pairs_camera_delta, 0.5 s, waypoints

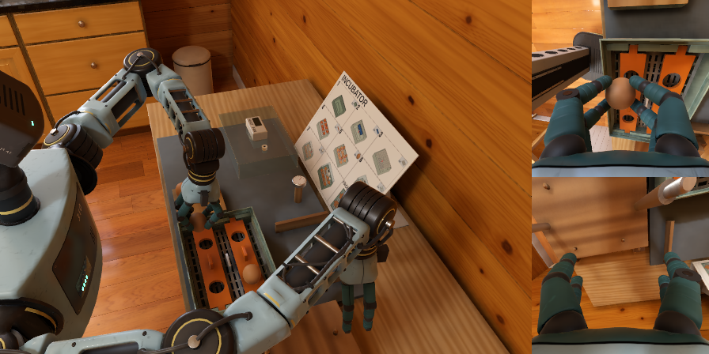R 150 212 802, 0 74 68, -12 -67 73, 112, tips 19 -66 131, 19 66 131, -19 66 131, -19 -66 131. L -162 102 1038, -16 76 63, 94 -6 32, 21, tips 19 19 130, 19 -18 130, -19 -19 131, -19 21 131. Base. Camera 925, 0 -74 -68

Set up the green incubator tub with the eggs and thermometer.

R: position x=+0 y=+0 z=-1 rotation rx=+0.1 ry=+0.0 rz=+0.0 | L: position x=+42 y=+84 z=-71 rotation rx=-0.7 ry=+0.4 rz=-0.5 grip=-14 thumb thumb_x=+0 thumb_y=-8 thumb_z=-3 index index_x=+0 index_y=+12 index_z=-4 middle middle_x=+1 middle_y=+15 middle_z=-5 ring ring_x=+0 ring_y=-14 ring_z=-5 | base forward=+0 left=+0 turn_left=+0.0
